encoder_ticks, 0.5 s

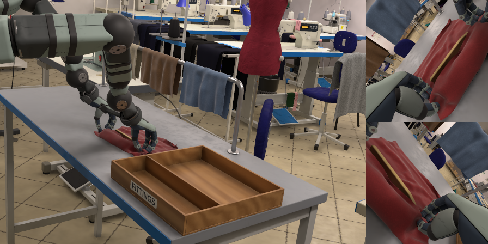R joints 100 19 47 92 34 27 -25, 576 -110 833, 3 1 -100, 100 7 3, 7, tips 14 32 102, 18 51 104, 3 53 104, -11 50 102. L joints 106 12 39 96 33 24 -13, 553 89 838, -1 -1 -100, -100 8 1, 18, tips 13 -24 105, 17 -55 105, 3 -55 105, -10 -56 102. Torso joints 749. Base. Camera -175 -1245 1354, 59 75 -30, 80 -60 9
3190,2269,2578,3093,2434,2360,1761,7,14,32,102,18,51,104,3,53,104,-11,50,102,3259,2184,2494,3141,2425,2324,1895,18,13,-24,105,17,-55,105,3,-55,105,-10,-56,102,749,0,0,2048

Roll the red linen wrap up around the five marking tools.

3192,2270,2578,3101,2436,2364,1764,1,13,35,101,18,47,104,3,51,104,-11,49,102,3259,2184,2494,3142,2425,2324,1895,15,13,-26,105,17,-53,105,3,-54,106,-10,-52,102,749,0,0,2048
